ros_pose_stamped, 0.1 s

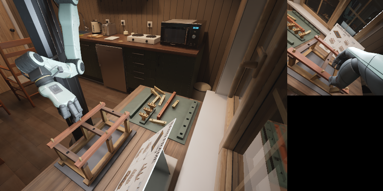R 200 -514 174, -2 -5 -100, 88 -48 1, 35, tips 20 29 149, 31 83 150, 8 83 150, -14 48 79. Base. Camera 533 -960 594, -1 82 -57, 100 1 -2
pose: {position: {x: 0.2002, y: -0.5137, z: 0.1737}, orientation: {x: 0.861, y: 0.509, z: -0.021, w: 0.018}}
gripper: {position: 0.0348}
thumb: {thumb_x: 0.0197, thumb_y: 0.0291, thumb_z: 0.1487}
index: {index_x: 0.0311, index_y: 0.0828, index_z: 0.1499}
middle: {middle_x: 0.0079, middle_y: 0.0832, middle_z: 0.1497}
ring: {ring_x: -0.0135, ring_y: 0.0482, ring_z: 0.0792}
base: {forward: 0.0000, left: 0.0000, turn_left: 0.000}

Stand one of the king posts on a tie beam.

pose: {position: {x: 0.2001, y: -0.5137, z: 0.1920}, orientation: {x: 0.860, y: 0.509, z: -0.021, w: 0.018}}
thumb: {thumb_x: 0.0196, thumb_y: 0.0289, thumb_z: 0.1484}
index: {index_x: 0.0311, index_y: 0.0832, index_z: 0.1499}
middle: {middle_x: 0.0079, middle_y: 0.0833, middle_z: 0.1496}
ring: {ring_x: -0.0135, ring_y: 0.0482, ring_z: 0.0793}
base: {forward: -0.0001, left: 0.0000, turn_left: 0.000}
